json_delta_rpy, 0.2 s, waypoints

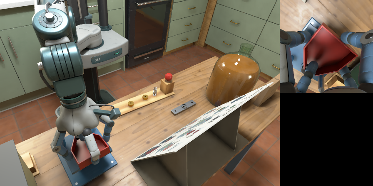R 610 -290 873, 14 1 -99, -10 -100 -2, 87, tips 0 -53 157, 51 0 157, 0 53 158, -39 0 155. Base. Camera 930 -387 1354, -57 49 -66, 62 78 5

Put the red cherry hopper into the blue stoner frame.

{"arm": {"position": {"x": -0.1, "y": 0.3, "z": -0.6}, "rotation": {"roll": 0.1, "pitch": 0.0, "yaw": 0.0}, "grip": 0.58, "thumb": {"thumb_x": 0.0, "thumb_y": -4.0, "thumb_z": 0.0}, "index": {"index_x": 4.0, "index_y": 0.0, "index_z": 0.0}, "middle": {"middle_x": 0.0, "middle_y": 4.0, "middle_z": 0.0}, "ring": {"ring_x": -4.5, "ring_y": 0.0, "ring_z": 0.5}}}
